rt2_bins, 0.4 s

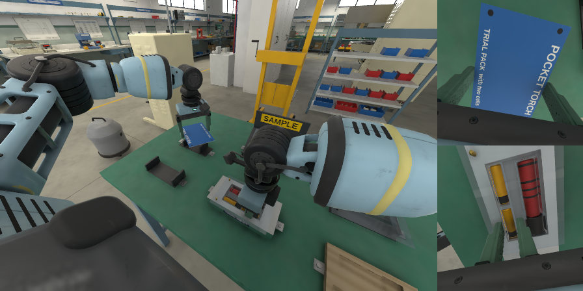R 414 74 892, 0 0 -100, 100 1 0, 20. L 583 395 932, 0 0 -100, -84 55 0, 101. Base. Camera 204 45 1269, 66 41 -63, 53 -85 0

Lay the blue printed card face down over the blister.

0 130 130 153 142 129 128 116 128 128 128 128 128 128 29 128 128 128
